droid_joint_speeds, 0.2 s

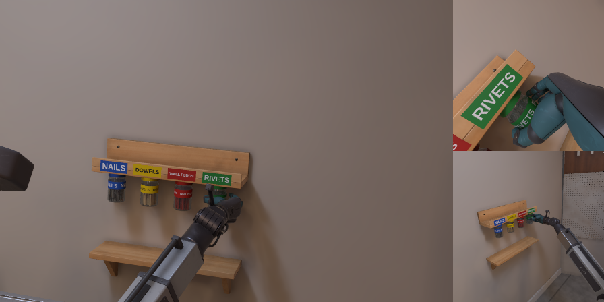R joints 20 122 114 31 -37 64, 752 -145 1127, 81 58 -1, 58 -81 -1, 66, tips 15 6 122, 21 88 123, 4 88 123, -13 89 120, -28 89 104. Torso joints 302. Base. Camera -980 -524 1588, 96 20 -17, 22 -97 7

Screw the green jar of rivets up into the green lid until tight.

[-0.48, 0.05, -0.055, -2.75, 0.21, 2.32, 0.29, 0.000, 0.000, 0.000, 0.000, 0.000, 0.000, 0.000, 0.000, 0.000, 0.000, 0.000, 0.000, 0.000, 0.000, 0.000, 0.000, 0.000, 0.000, 0.00]
